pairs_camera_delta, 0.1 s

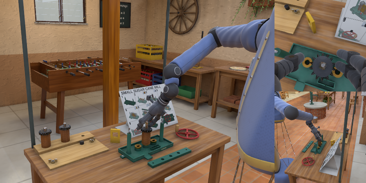R 40 184 1356, -49 72 50, 59 -14 79, 71, tips 0 -47 176, 15 46 178, -15 46 178. Base. Camera 685, 3 -96 -27

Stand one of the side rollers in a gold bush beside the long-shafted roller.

position x=-44 y=-25 z=+5 rotation rx=-0.1 ry=+0.6 rz=-0.4 grip=-1 thumb thumb_x=+0 thumb_y=+0 thumb_z=+0 index index_x=+0 index_y=+0 index_z=+0 middle middle_x=+0 middle_y=+0 middle_z=+0
